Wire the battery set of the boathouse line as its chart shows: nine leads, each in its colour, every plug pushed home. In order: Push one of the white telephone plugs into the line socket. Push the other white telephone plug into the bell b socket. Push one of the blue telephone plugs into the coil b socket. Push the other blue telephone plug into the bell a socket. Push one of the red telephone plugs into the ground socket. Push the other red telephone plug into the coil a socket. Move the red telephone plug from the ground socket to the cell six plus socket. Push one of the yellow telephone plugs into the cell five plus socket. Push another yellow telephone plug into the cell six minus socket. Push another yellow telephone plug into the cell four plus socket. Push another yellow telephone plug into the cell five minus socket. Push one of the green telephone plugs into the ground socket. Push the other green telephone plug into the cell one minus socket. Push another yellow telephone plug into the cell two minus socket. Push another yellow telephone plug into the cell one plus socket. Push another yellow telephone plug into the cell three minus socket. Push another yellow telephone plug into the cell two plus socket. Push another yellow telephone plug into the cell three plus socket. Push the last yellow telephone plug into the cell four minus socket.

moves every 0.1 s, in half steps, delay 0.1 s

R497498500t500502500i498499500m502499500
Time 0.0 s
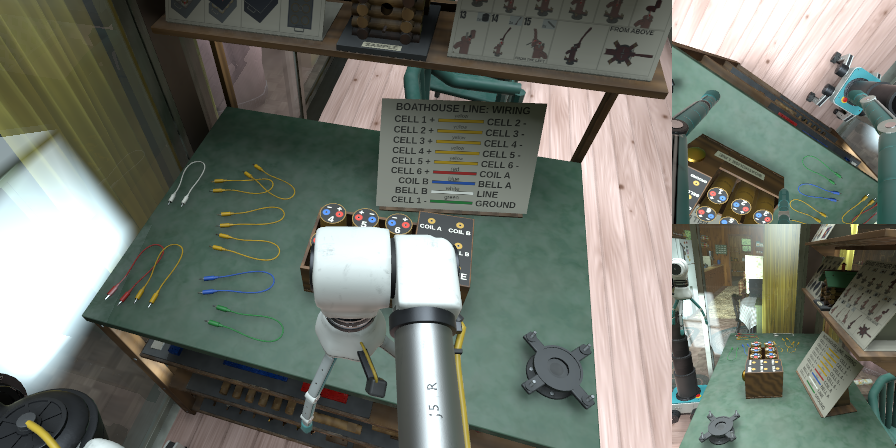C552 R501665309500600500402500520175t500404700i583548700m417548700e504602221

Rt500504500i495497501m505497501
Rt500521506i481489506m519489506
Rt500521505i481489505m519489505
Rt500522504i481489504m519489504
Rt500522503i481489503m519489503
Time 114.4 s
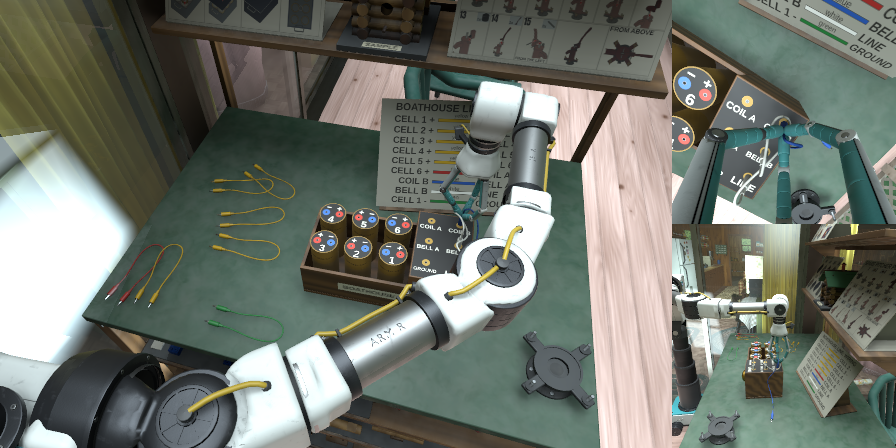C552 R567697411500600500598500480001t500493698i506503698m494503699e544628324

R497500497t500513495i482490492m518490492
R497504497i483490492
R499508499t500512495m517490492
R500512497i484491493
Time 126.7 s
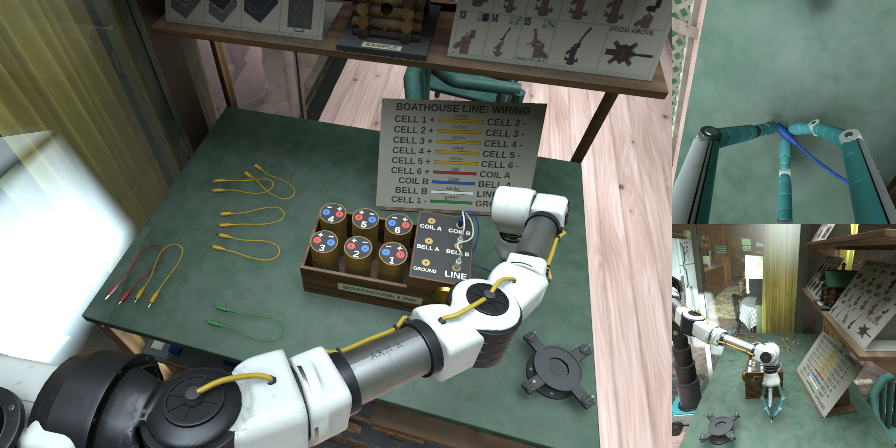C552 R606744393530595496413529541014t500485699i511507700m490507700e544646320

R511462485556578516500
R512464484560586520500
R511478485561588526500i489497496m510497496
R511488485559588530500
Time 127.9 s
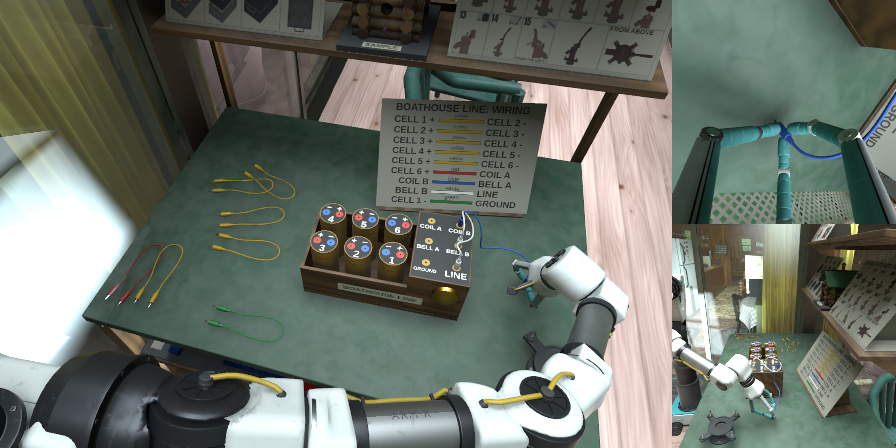C552 R610739392512587548520451585009t500488698i510505700m491505700e553646286

R490504478t500501500i491498497m509498497
R490504475500498500500i489497496m510496496
R490502475t500504499i491494497m508494497
R489500476i492494497
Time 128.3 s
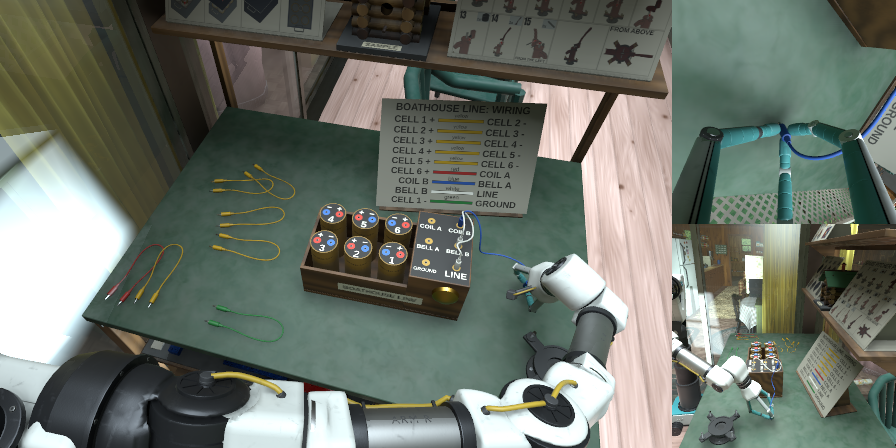C552 R610740389512586549522450584009t500488699i509506699m492506699e553645283

R492492482i492494497
R494480489497500500500t500505498m508495497
R496466499489498503500
R497452506478498507500
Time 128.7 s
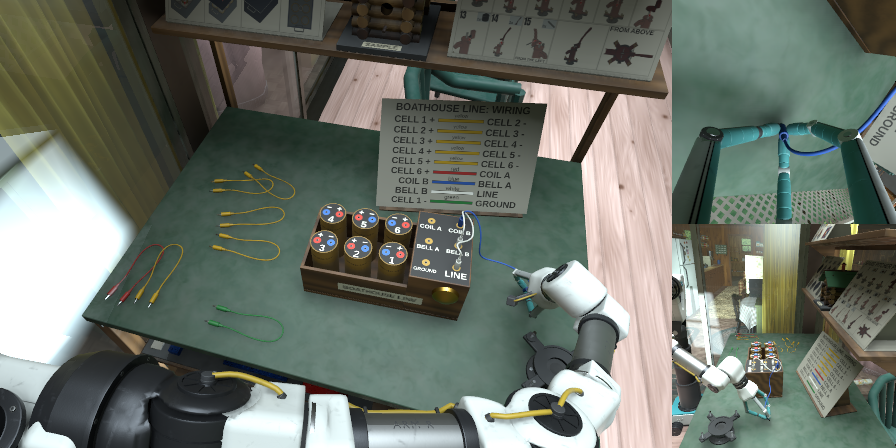C552 R609740386512587549521450584008t500487699i509505699m493504699e554643280

R501450511469500507500
R501456511466500507500
R499468507475502504500
hold
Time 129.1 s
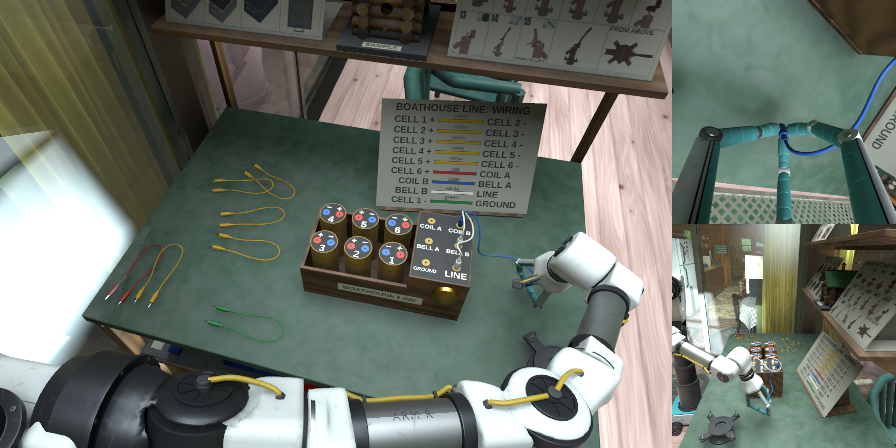C552 R609733387508593536522463590008t500488698i509505699m493504699e553643288

hold
hold
hold
R497498500
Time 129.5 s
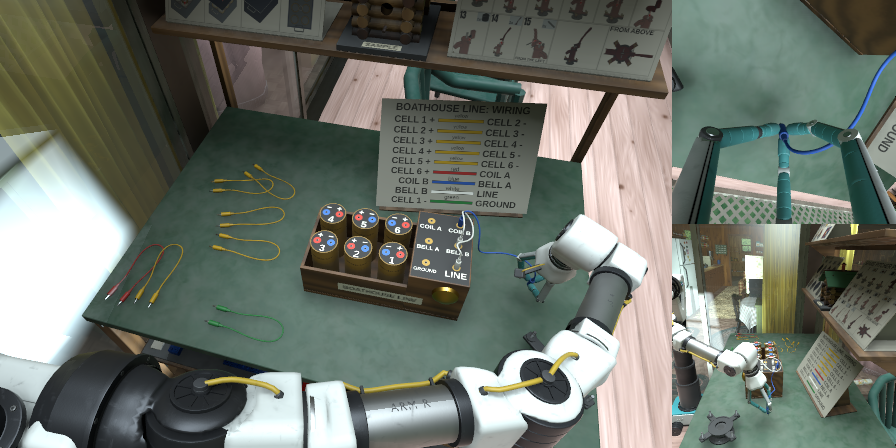C552 R609731387508595530523469592008t500488698i509505699m493504699e553643292

hold
hold
R492470503494494500500
R486438506487490502500
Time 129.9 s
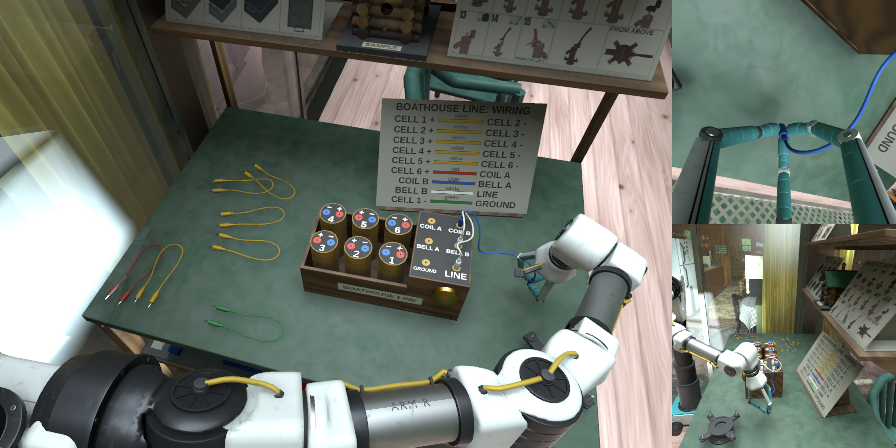C552 R609731387508595530523469592008t500488698i509505699m493504699e553643292

R479398514479484502500
R474374517472480501500
R470358518469476501500e486446590
R463354523470474503500
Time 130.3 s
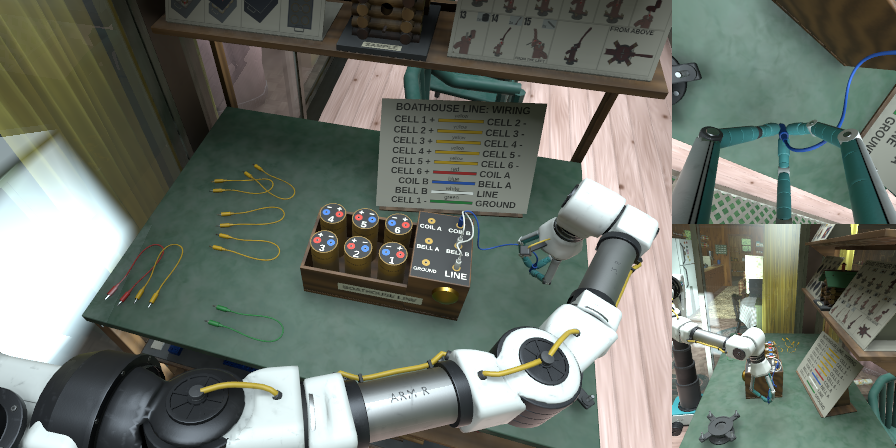C552 R606716389504598520515480597008t500488698i509505699m493504699e553639298

R448358531475472504500
R428372540482470505500
R403400550492470503500
R386428556501472501500
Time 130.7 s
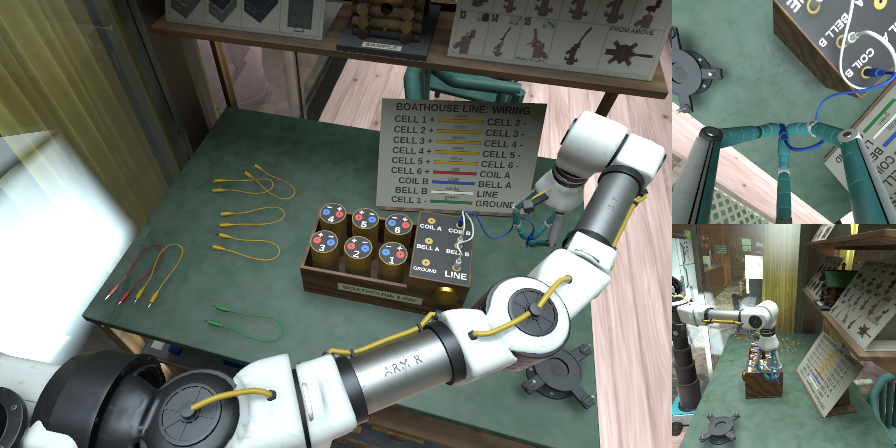C552 R597694394500600507499493600008t500488698i509505699m493504699e550629311

R374454558510472501500
R368470556514474502500
R360486538514480502500
R355502517511486502500
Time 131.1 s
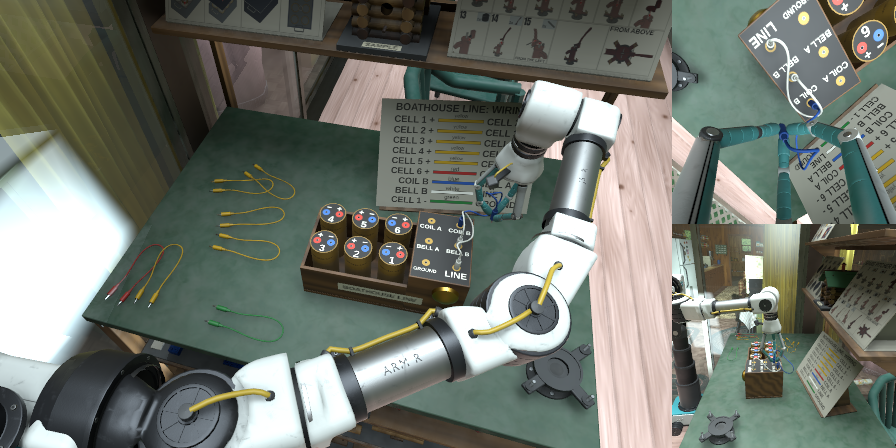C552 R577686404498599512483488598008t500488698i509505699m493504699e550627311

R355520490509492502500
R366536472
R395552469
R427558476
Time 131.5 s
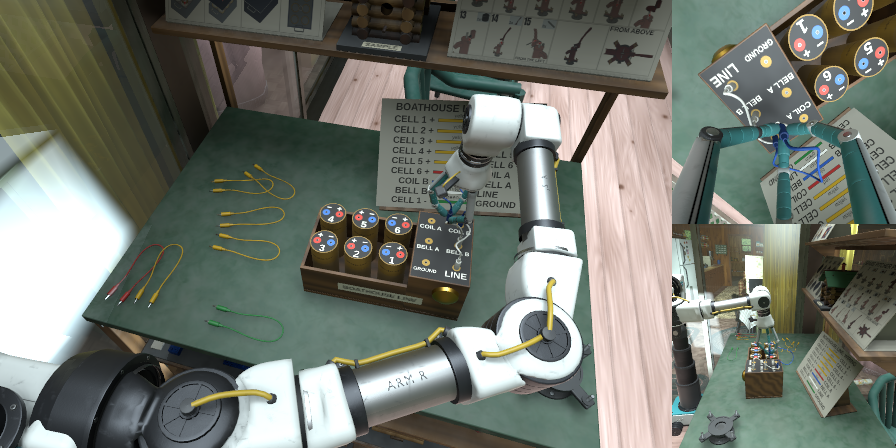C552 R554690403498599516479484596008t500488698i509505699m493504699e552630304

R460544485
hold
R493506496
hold
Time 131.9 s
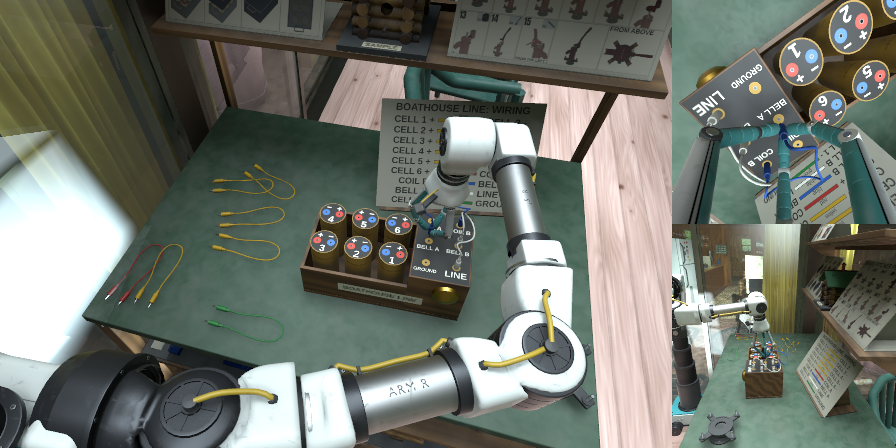C552 R547697401497599516479483596008t500488698i509505699m493504699e553633300

hold
hold
hold
hold
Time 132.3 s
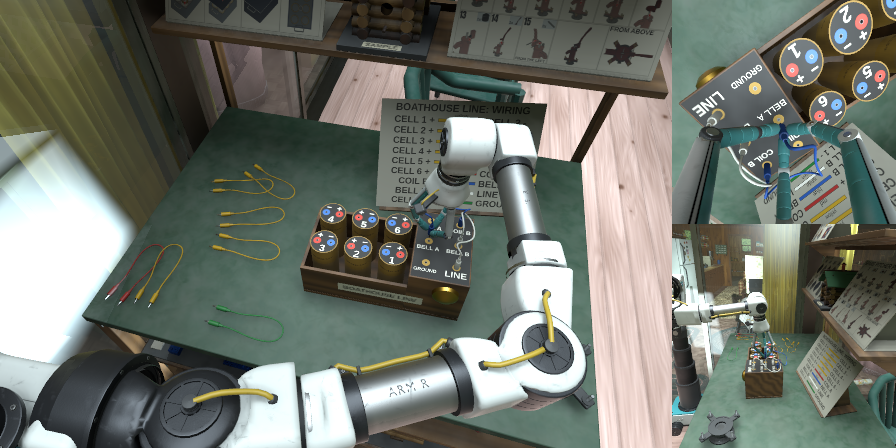C552 R547697401496599516479483596008t500488698i509505699m493504699e553633300

hold
hold
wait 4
R497506497t500506498i490494496m510495496
R498512496t500507498i489494496m511494496
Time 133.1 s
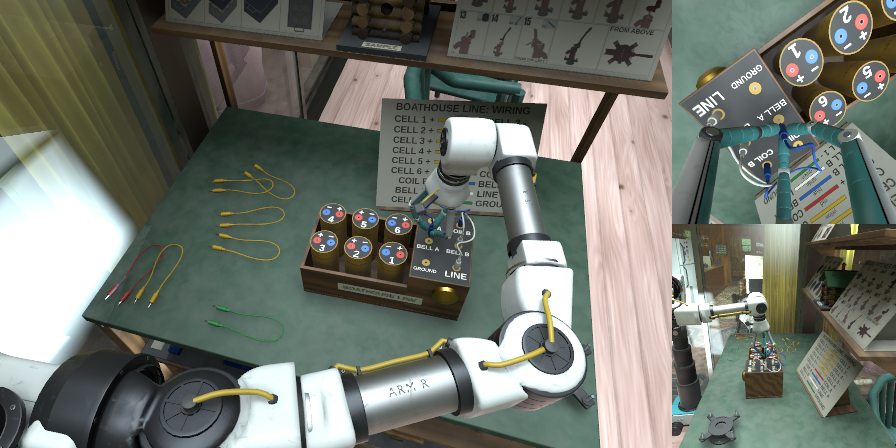C552 R548697401496599516479483596008t500488698i509505699m493504699e553633300

R498516496
R499514499
R499514499
R497514500
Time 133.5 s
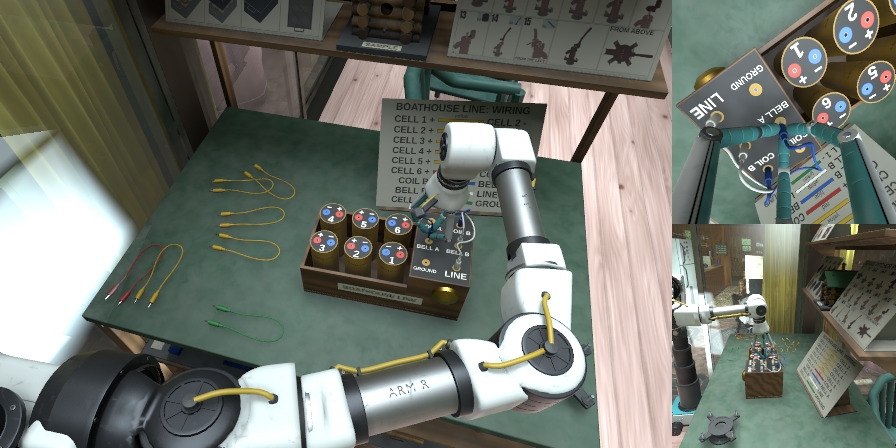C552 R548699401496599516479484596007t500488699i508505699m493504699e553633300

R497516497
R497516497
R498516496
R500516497
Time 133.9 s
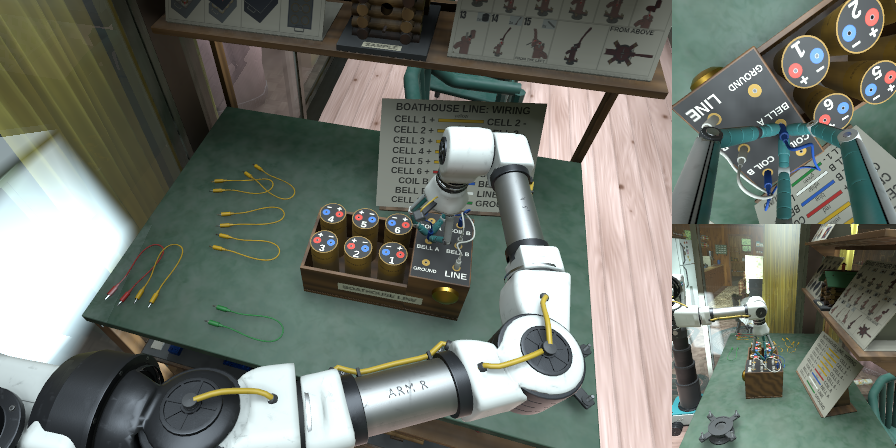C552 R548702401496599516479483596007t500488698i508505699m493504699e553634300

R499512499
hold
hold
hold
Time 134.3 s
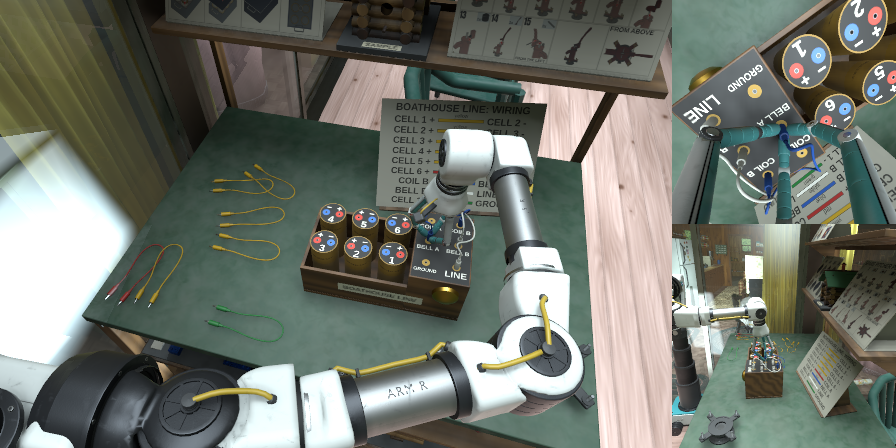C552 R548702401496599517479483596007t500488698i508505699m493504699e553634300

R500504497t500505499i492494497m508495497
R499498499497498500500t500502499i497498499m503498499
R497496500489498498500t500499500i501500500m499500500e495494520
R496498502483500495500t500499500i501501500m499501500
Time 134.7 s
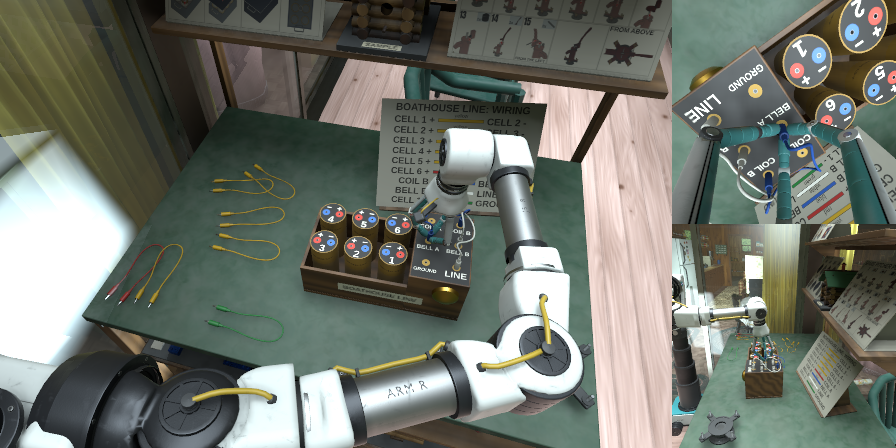C552 R548702401496599516478484596008t500487698i509505699m493505699e553634300

R493498502476500494500t500499500m499501500
R493496502474500493500t500499500
R493496502480500495500
Rt500501500
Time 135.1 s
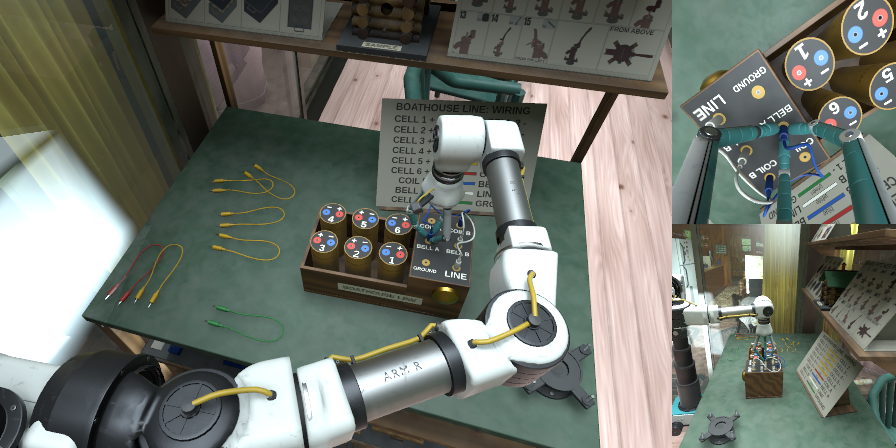C552 R548702401499600503478497597012t500486698i510506699m491506699e551633308

Rt500502500
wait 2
R497498497m500499500
hold
Rt500501500
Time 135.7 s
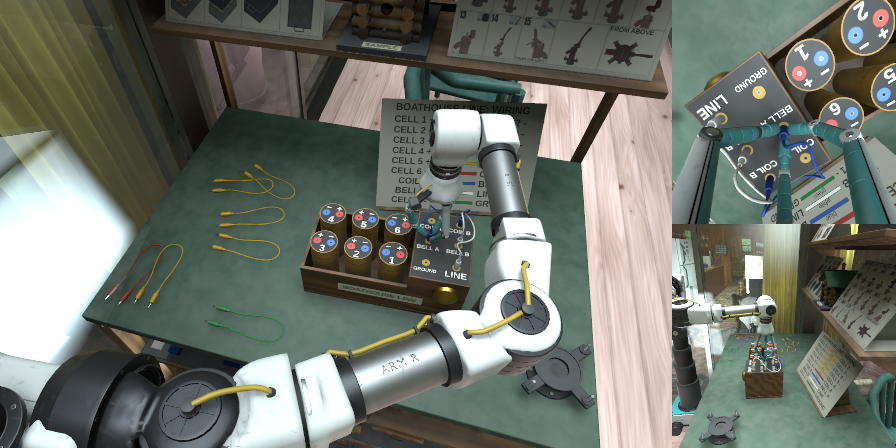C552 R548702401500600500478500598011t500487698i510506699m491506699e550633311

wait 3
R499500499m501499499
hold
hold
Rt500501499
R497498497
Rm501499500
Rt500505499i491494497m508495497
Rt500513496i480488491m519489492
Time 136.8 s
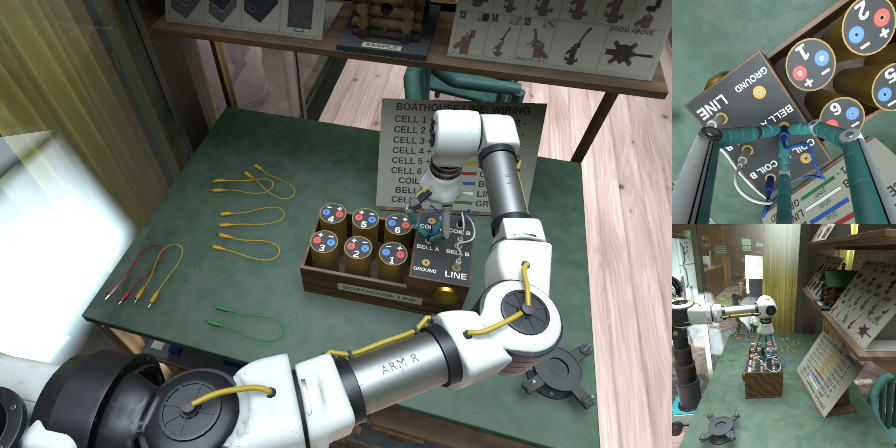C552 R548703401500600500478500598010t500488698i510507699m491506699e550633311

Rt500520492i472483486m527484486
Rt500520492
Ri474485487m525485487
hold
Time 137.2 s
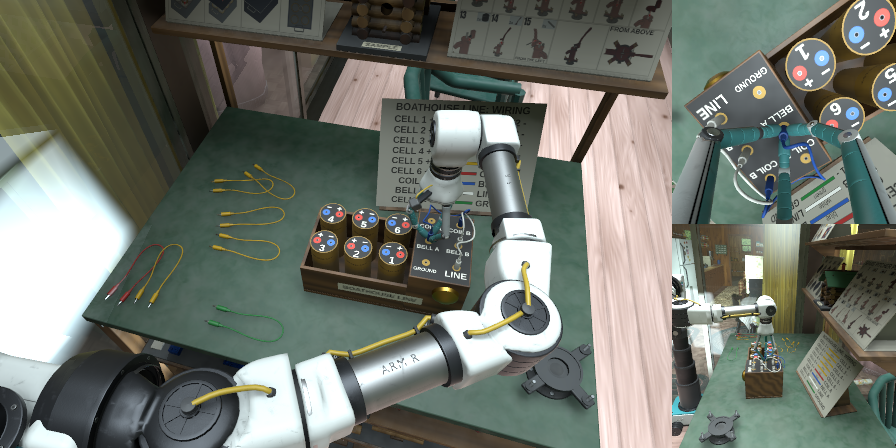C552 R548703401500600500478500598006t500490698i508506699m493505698e550633311

Ri474484487
hold
R497498497
R497500497
R497504497
R500508497
R500512497
R500518497
R500522497i475483487
R500524497
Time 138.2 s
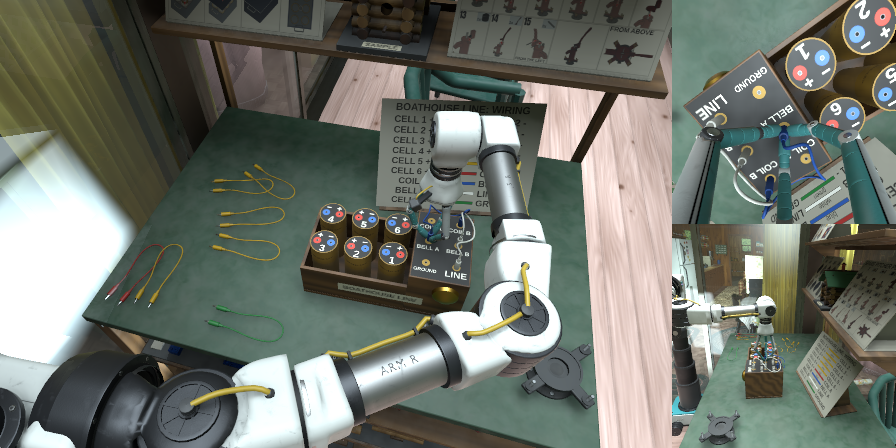C552 R548703401500600500478500598006t500490697i507506698m493505698e550633311

R500526497
R500524497
hold
R501520496
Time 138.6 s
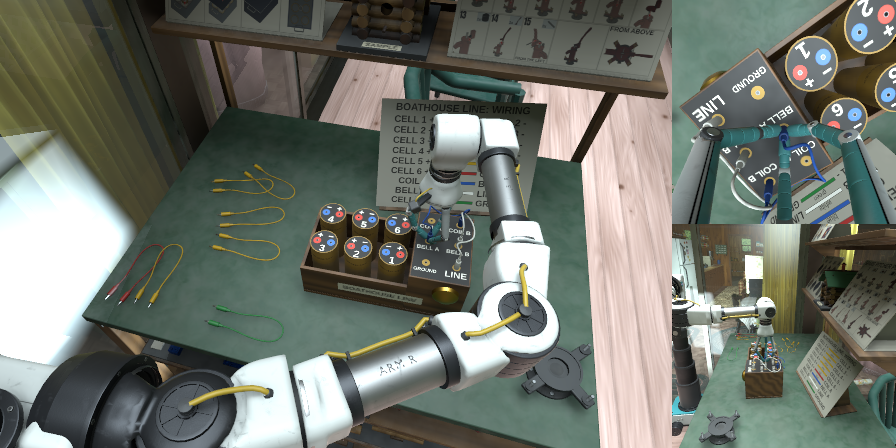C552 R548705401500600501478499598005t500490697i507506698m494505698e550634311

hold
hold
R501508496t500509497i487491495m513492495
R501500496t500499500i499500500m500500501
R501498496i501500500m499500500
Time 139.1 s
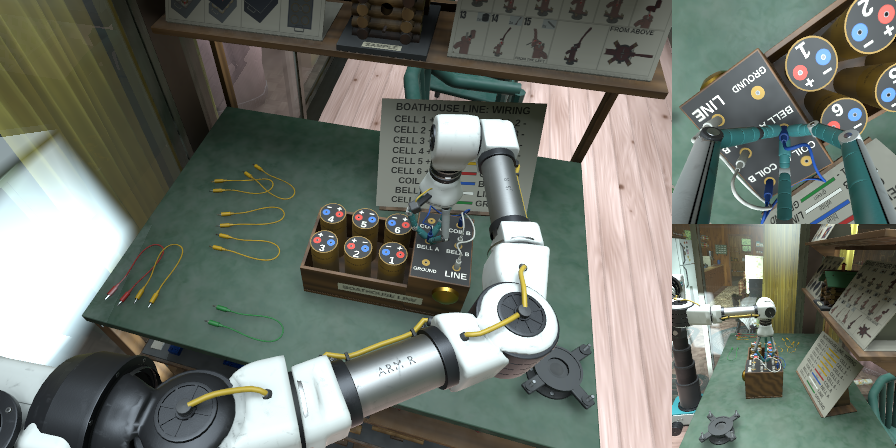C552 R548704401500600501478499598006t500490697i508506698m494505698e550634311

R500494497t500498500i501500500m499500500
R498470496t500498500i500500499m498500499
R497436497i500500499
R491396498501496499500t500501500i499499499m499501500
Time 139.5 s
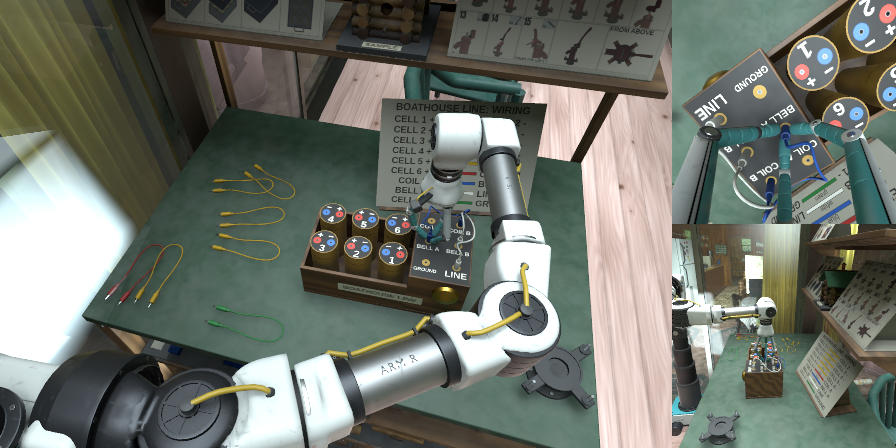C552 R548704401500600500478500598012t500488697i511508699m492506698e550634311

R480374498500488500500
R445384498499462501500t500499501i502500500m496502501
R409412498496432502500t500496502i503501501m495502501
R378450497494406503500t500496502
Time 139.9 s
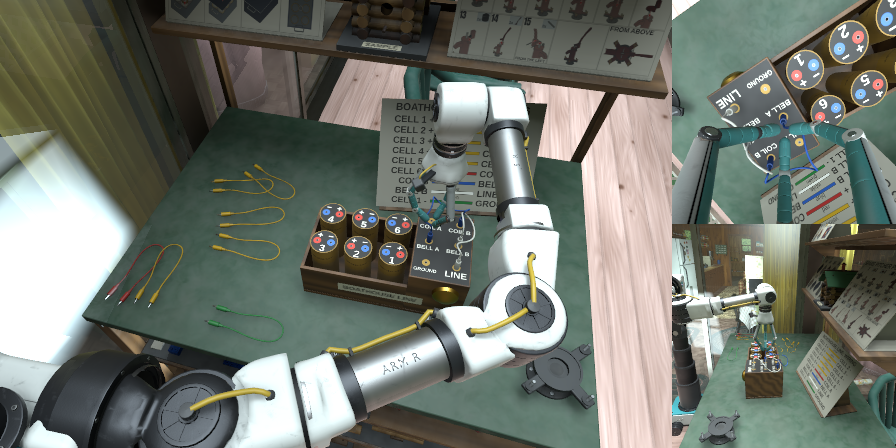C552 R546686401500600500471500596012t500488698i511508698m490507698e549628312

R364476498494394503500t500497501i502501501e487492532
R357492497495390506500m499501501
R357498497496388507500t500499500i501500500
R357500497496388507500
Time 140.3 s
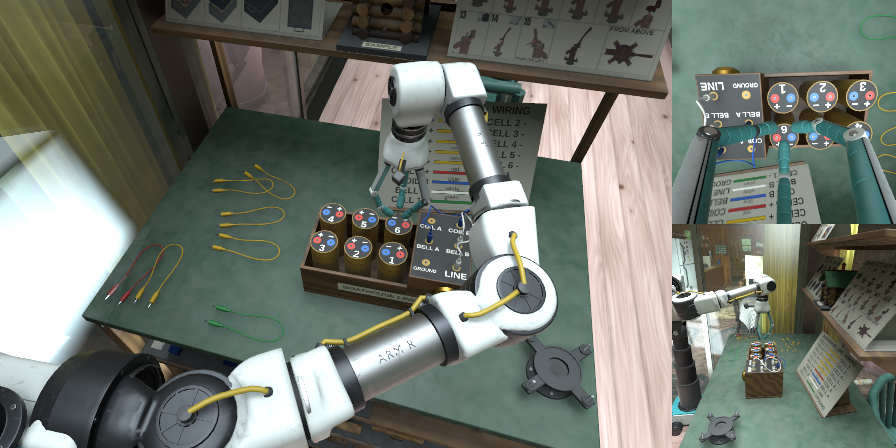C552 R525680400499600497424501565020t500483699i514509699m486508699e547626318

R357500497498388509500
R357500497498388509500
R355498495498388511500
R357498497498388511500
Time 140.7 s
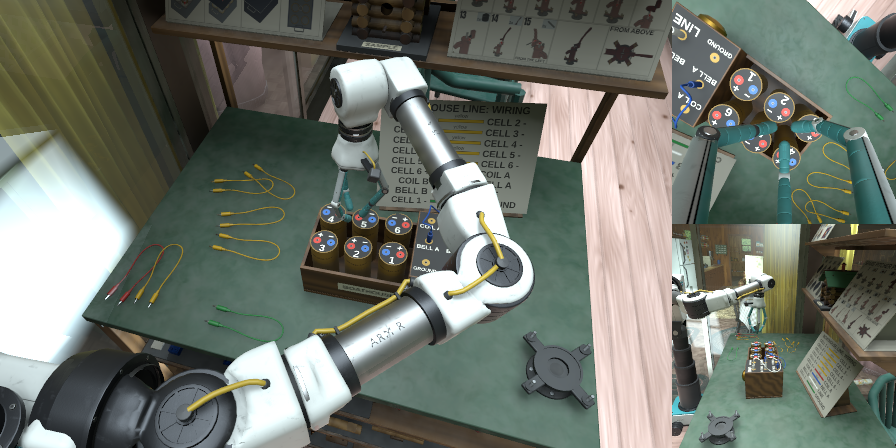C552 R502680400498600494400498506021t500483699i515509699m485509700e543627327

R358498495498390511500
R358498495499390513500
R358500495498390514500e449480565
R357500497499388516500
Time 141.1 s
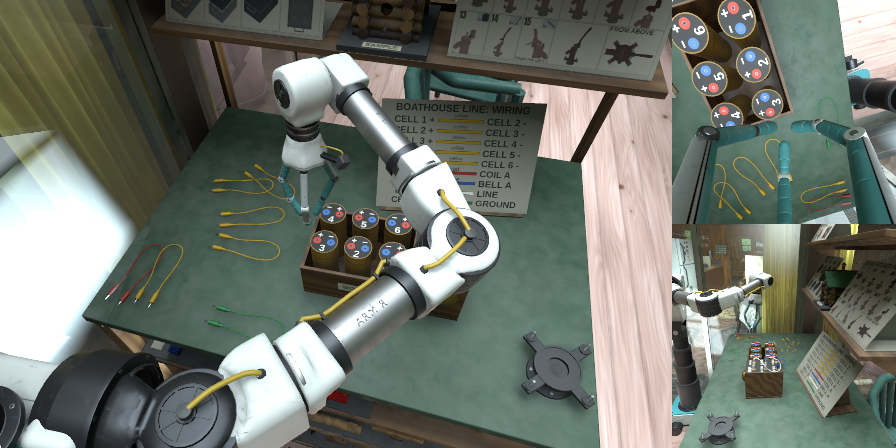C552 R478680399497600491417492445021t500483699i515509699m485509700e535629339

R358502495499388516500
R358506495501388517500
R360516497502390518500
R363526496502390518500
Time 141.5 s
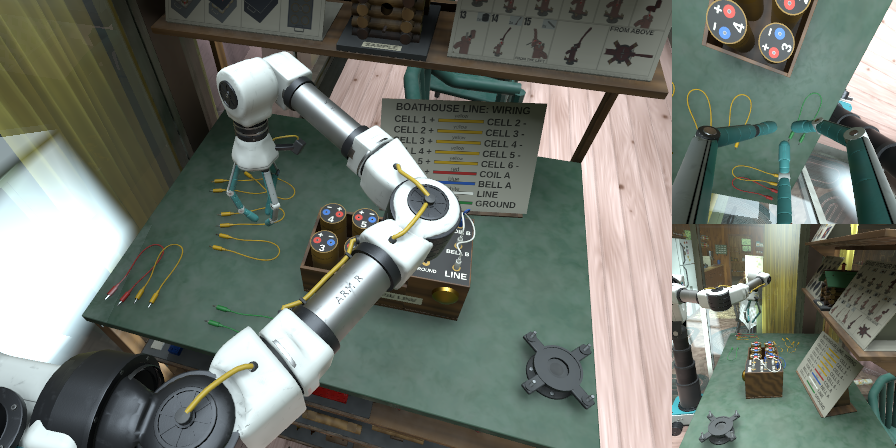C552 R455680399495599488467487406021t500483699i515509699m485509700e524626351

R365536496502390518500
R367542498502390521500
R368548496502390521500
R368552496504390522500
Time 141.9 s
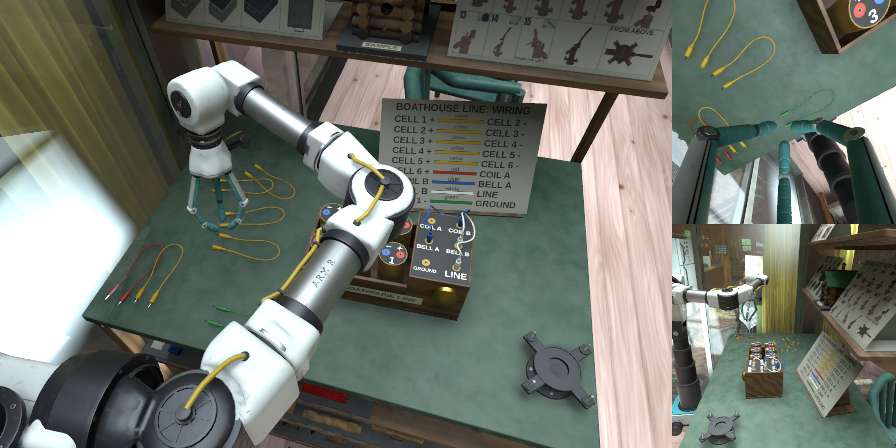C552 R432686398494599485531487406021t500483699i515509699m485509700e509631362

R368554496504390522500
R368554496505390524500
R368552496505390524500
R368552496507390525500
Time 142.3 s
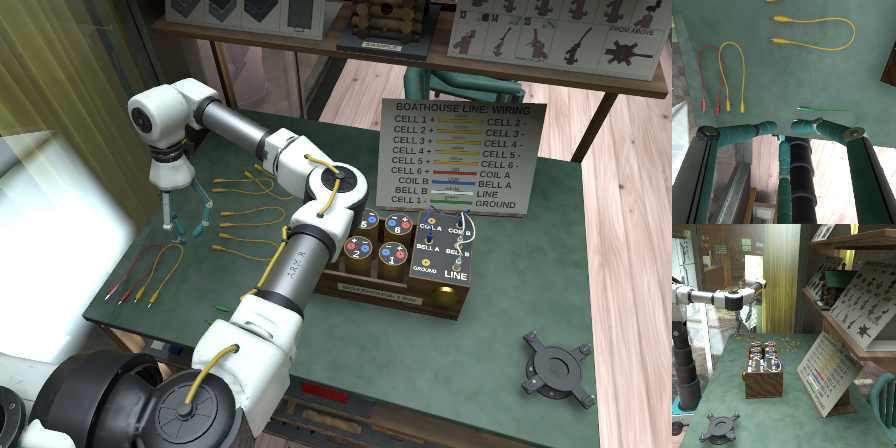C552 R410695398492598481582495443021t500483699i515509699m485509700e493637370

R368552496505390527500
R368554496507390528500
R375550497507396528500
R411536497507426520500
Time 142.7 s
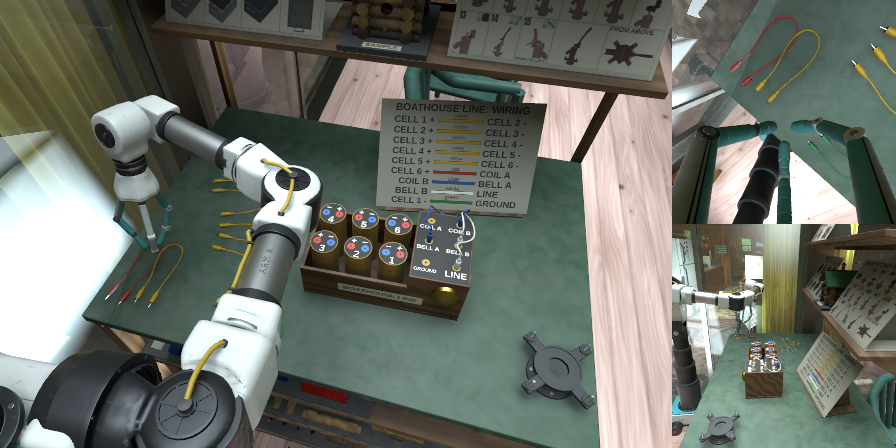C552 R388703397491597478599510503021t500483699i515509699m485509700e474642374

R452518497
hold
hold
hold
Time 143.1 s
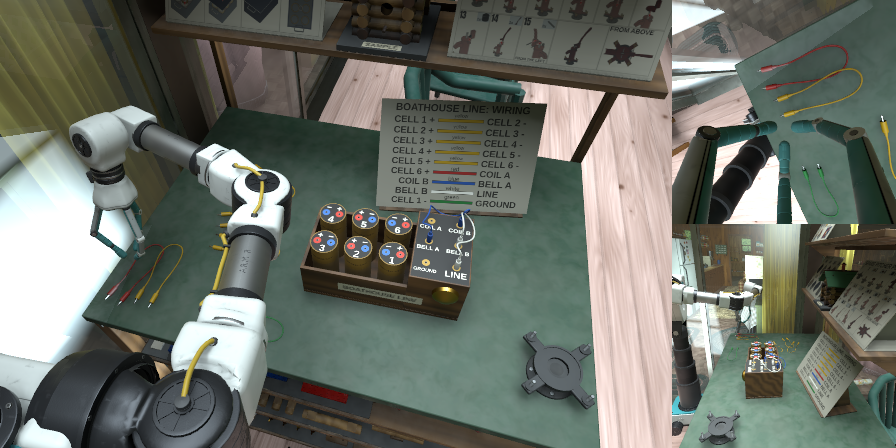C552 R377708397490597477592517535021t500483699i515509699m485509700e464645375

R499500499500500500500
hold
hold
hold
R456516498502466510500
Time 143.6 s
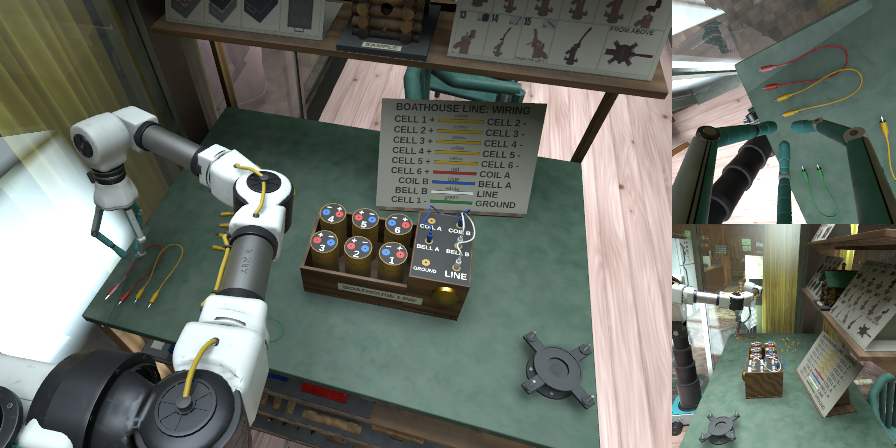C552 R377708397490597478592518535021t500483699i515509699m485509700e465645375

R413534497505430518500
R377554496507402525500
R371564496507398528500
R395586496507416525500
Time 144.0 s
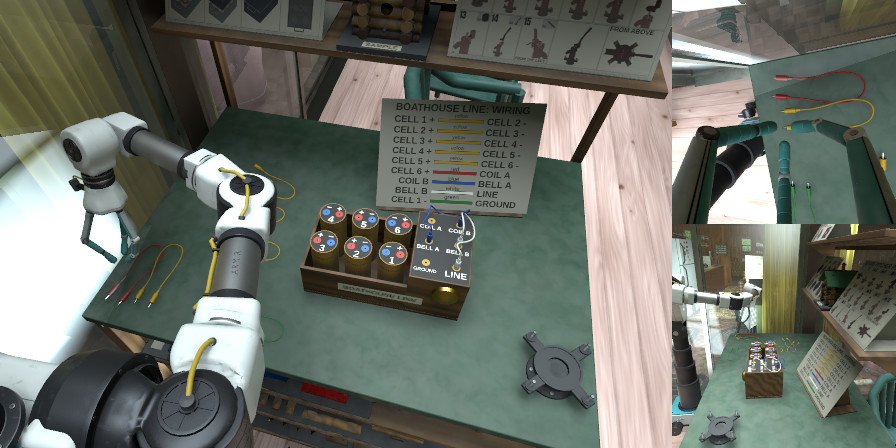C552 R367713397489596476576524561021t500483699i515509699m485509700e454647374

R426606498505440518500
R462610498505466510500
R483592498
R497560497503496503500
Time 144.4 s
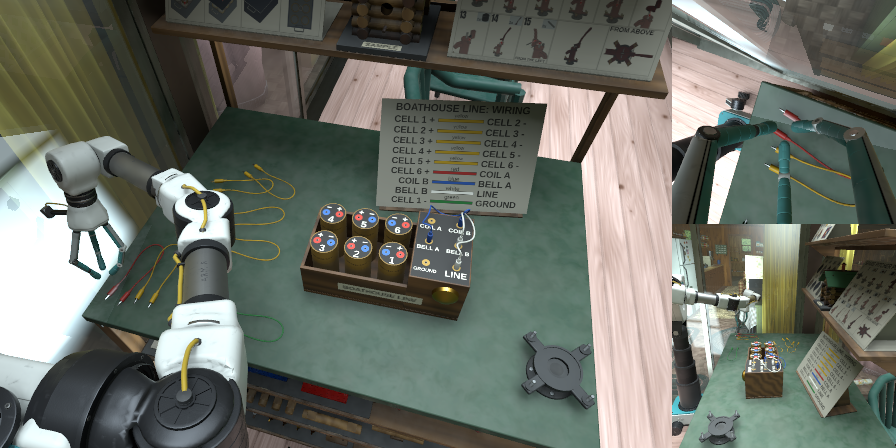C552 R352728397489596473543529586021t500483699i515509699m485509700e437653371

R501528499
hold
hold
hold
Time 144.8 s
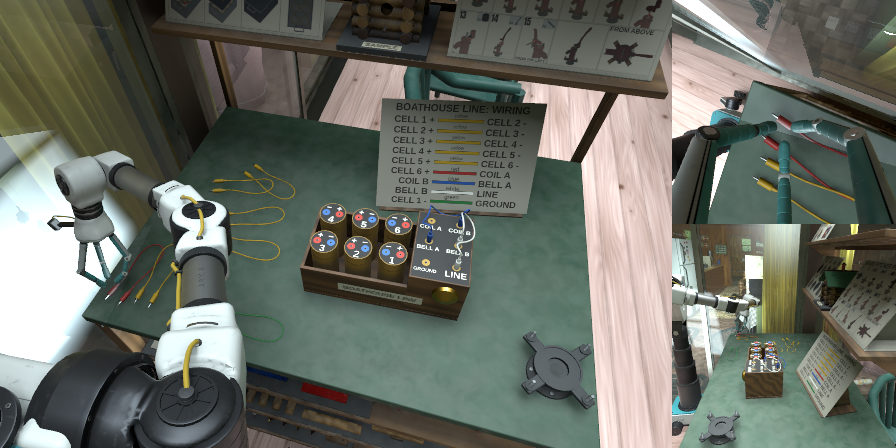C552 R352736397488596474541529587021t500483699i515509699m485509700e436657369

hold
hold
R501498499
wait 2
R497520494496500502500
R491538492490500505500
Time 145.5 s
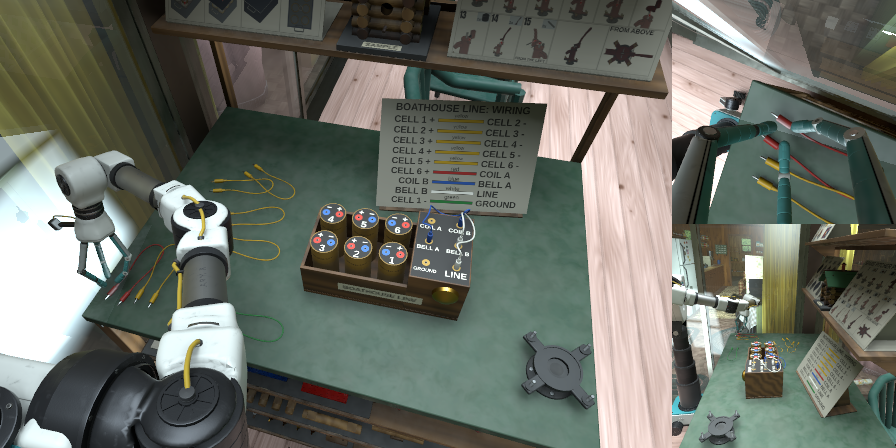C552 R352736397488596474541529587021t500483699i515509699m485509700e437657369

R491544492
R494536495
R497526497
R500522497
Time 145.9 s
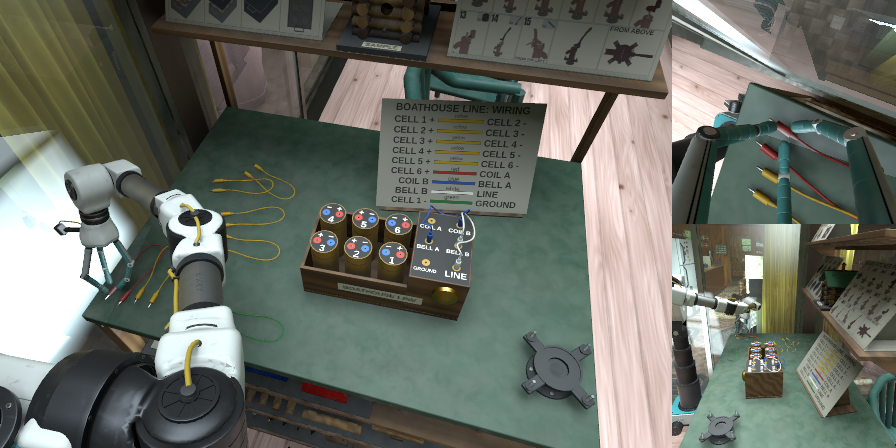C552 R351742396486594470540533585021t500483699i515509699m485509700e434660367

R498514496
R498506496
R498504493m499500500
R497504492
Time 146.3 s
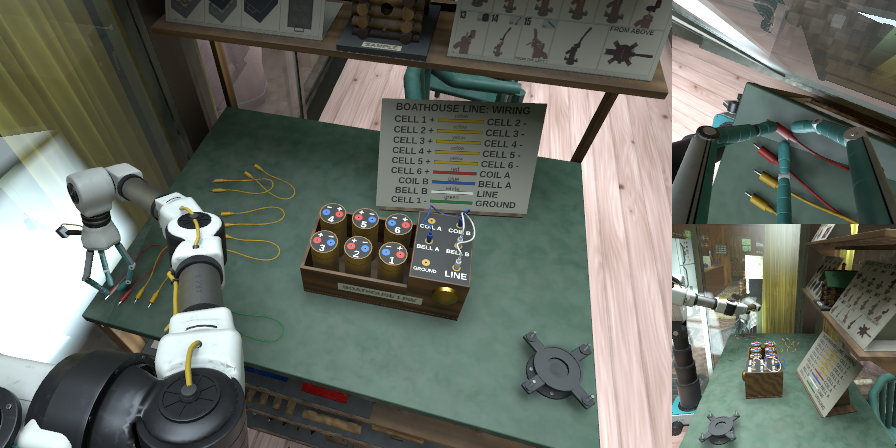C552 R351744396486594470540533585021t500483699i515509699m486509699e433661367

Rt500499500
hold
Ri501500501
Rt500500501
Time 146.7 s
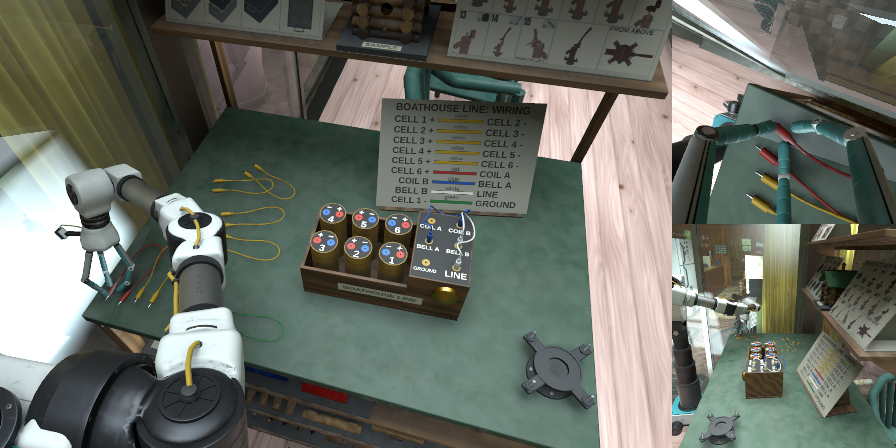C552 R350744395486594470540533585021t500482699i514508699m485508699e433662367

Ri502501501
hold
hold
Rm499501501
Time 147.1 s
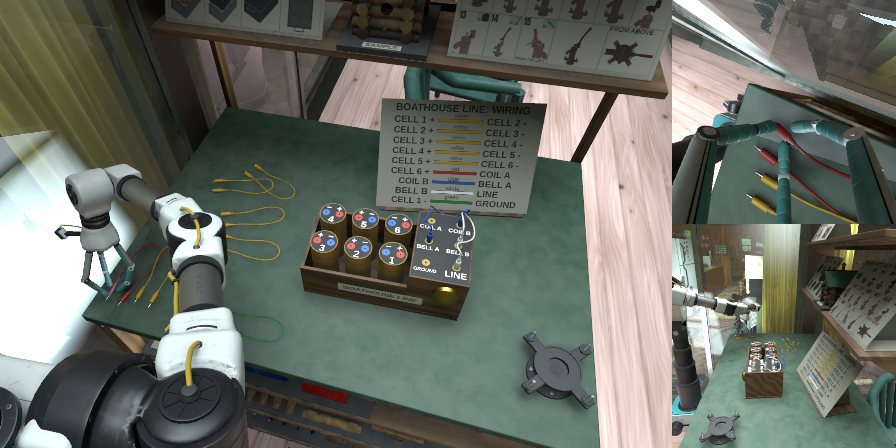C552 R350744395486594470540533585022t500482700i514508699m485508699e433662367

Ri497498501m503498501
hold
Rm504498501
Ri495498500m505499500
Ri495498500m506499500
